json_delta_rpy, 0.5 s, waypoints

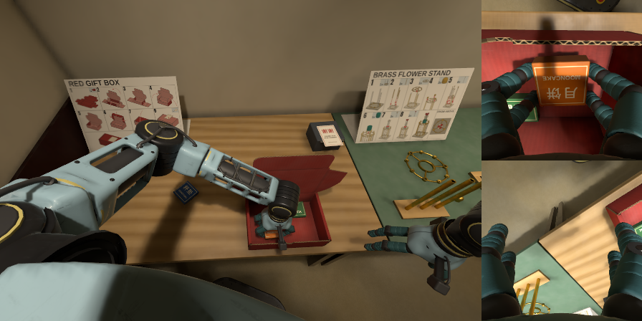R 338 -293 961, 0 1 -100, 20 98 1, 112, tips 19 -66 131, 19 66 131, -19 66 131, -19 -66 131. L 348 -1 810, 0 0 -100, -39 92 1, 50, tips 19 32 131, 19 -34 131, -19 -32 131, -19 34 131. Base. Head 20 54. Camera 122 23 1473, 55 20 -81, 34 -94 0

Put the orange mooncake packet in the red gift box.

{"right": {"position": {"x": 0.1, "y": 0.0, "z": -0.2}, "thumb": {"thumb_x": 0.0, "thumb_y": -0.1, "thumb_z": 0.0}, "index": {"index_x": 0.0, "index_y": -0.1, "index_z": 0.1}, "middle": {"middle_x": 0.0, "middle_y": 0.5, "middle_z": 0.0}, "ring": {"ring_x": 0.0, "ring_y": 0.7, "ring_z": -0.1}}, "left": {"position": {"x": 0.9, "y": -2.3, "z": -30.7}, "rotation": {"roll": -0.3, "pitch": -0.3, "yaw": -0.1}, "grip": 0.32, "thumb": {"thumb_x": 0.0, "thumb_y": -9.2, "thumb_z": -1.3}, "index": {"index_x": 0.0, "index_y": 12.8, "index_z": -2.0}, "middle": {"middle_x": 0.0, "middle_y": 13.7, "middle_z": -2.3}, "ring": {"ring_x": 0.0, "ring_y": -13.9, "ring_z": -2.1}}}
